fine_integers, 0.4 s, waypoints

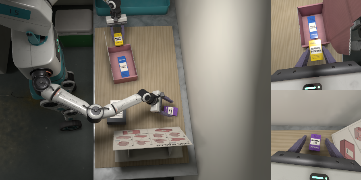R 749 -419 73, 67 -23 -71, -32 -95 0, 86. L 511 111 134, -1 -38 -92, -100 1 1, 54. Base. Camera 380 -797 1616, 11 33 -94, 98 -20 4
74910,-41912,7312,27506,-4576,11413,8595,51086,11119,13386,19931,-20105,3893,5439,0,0,0

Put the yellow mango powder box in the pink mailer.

74874,-41917,7276,27512,-4577,11408,8595,52003,-2264,12921,20086,-20086,3940,5282,-4,3,4
